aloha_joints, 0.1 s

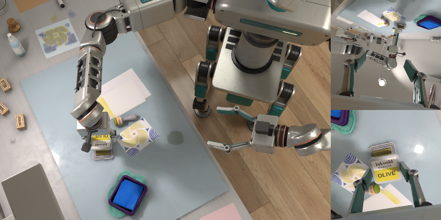R joints 111 52 -76 72 -139 126 -44, 700 -472 54, -1 1 -100, 33 -94 -1, 75. L joints 111 29 -72 95 -71 51 132, 622 -92 263, 0 -94 -34, 100 0 1, 103. Torso joints 132. Camera 1065 -131 1372, -38 -11 -92, -28 96 1
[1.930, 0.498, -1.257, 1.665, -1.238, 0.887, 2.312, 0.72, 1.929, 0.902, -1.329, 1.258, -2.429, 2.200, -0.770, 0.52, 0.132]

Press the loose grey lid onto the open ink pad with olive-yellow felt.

[1.931, 0.498, -1.257, 1.665, -1.238, 0.886, 2.313, 0.72, 1.923, 0.834, -1.333, 1.161, -2.434, 2.167, -0.782, 0.46, 0.132]
